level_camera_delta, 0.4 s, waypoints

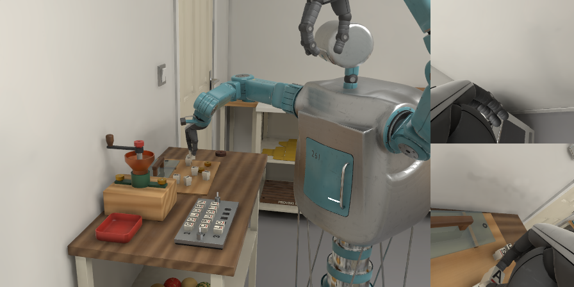R -82 512 1535, 0 100 0, -37 0 93, 9, tips 15 29 124, 16 63 125, 7 44 63. L 194 65 778, 0 100 0, 88 0 47, 45, tips 15 -17 124, 21 -77 125, 4 -77 125. Base. Camera 1471, 0 30 95, 100 -1 0

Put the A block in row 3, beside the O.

R540493354500460499491t501512497i502488496m500500500 L500500500500500500501t500500500i500500500m500500500 B500500500
